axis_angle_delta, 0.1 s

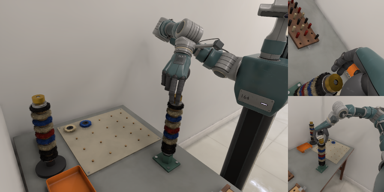R 474 -104 282, -1 0 -100, 89 45 -1, 44, tips 14 18 124, 23 76 125, 7 77 125, -10 40 66, -21 39 60. Base. Camera 922 235 535, -60 -68 -43, -77 64 8

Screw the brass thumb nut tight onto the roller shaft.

position: 0.0 0.0 0.0; rotation: 0.03 0.03 -1.00 2.0; gripper: 3.5; thumb: 0.1 0.5 0.1; index: 0.0 -0.4 0.1; middle: 0.0 -0.5 0.0; ring: 0.0 0.0 -0.1; little: 0.0 0.0 0.0
base: 0.0 0.0 0.0
